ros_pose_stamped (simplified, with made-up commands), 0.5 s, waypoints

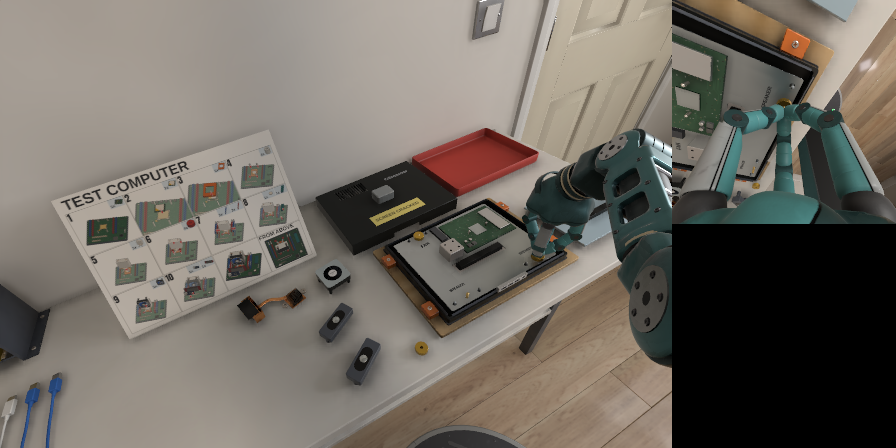R 410 35 56, -1 0 -100, -76 -64 1, 0, tips 0 -8 151, 7 4 150, -7 4 151. Base. Camera -114 183 559, 65 36 -67, 37 -92 -13
pose: {position: {x: 0.4097, y: 0.0346, z: 0.0555}, orientation: {x: 0.907, y: -0.421, z: -0.003, w: 0.004}}
gripper: {position: 0.0000}
thumb: {thumb_x: 0.0000, thumb_y: -0.0084, thumb_z: 0.1508}
index: {index_x: 0.0069, index_y: 0.0040, index_z: 0.1503}
middle: {middle_x: -0.0068, middle_y: 0.0039, middle_z: 0.1506}
base: {forward: 0.0000, left: 0.0000, turn_left: 0.000}

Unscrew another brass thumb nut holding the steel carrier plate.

pose: {position: {x: 0.4096, y: 0.0357, z: 0.0425}, orientation: {x: 0.819, y: -0.574, z: -0.002, w: 0.000}}
gripper: {position: 0.0081}
thumb: {thumb_x: 0.0000, thumb_y: -0.0121, thumb_z: 0.1521}
index: {index_x: 0.0094, index_y: 0.0060, index_z: 0.1525}
middle: {middle_x: -0.0107, middle_y: 0.0063, middle_z: 0.1529}
base: {forward: -0.0001, left: 0.0000, turn_left: 0.000}
